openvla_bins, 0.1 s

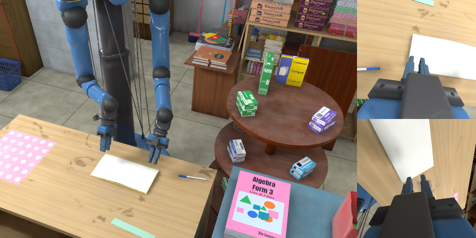R -362 144 1585, -17 95 26, -41 17 -90, 24. L -121 199 1521, -26 97 3, -93 -26 26, 16. Camera 1225, 3 -76 -65

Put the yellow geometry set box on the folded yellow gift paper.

120 119 125 126 142 131 107 135 112 121 129 124 123 59
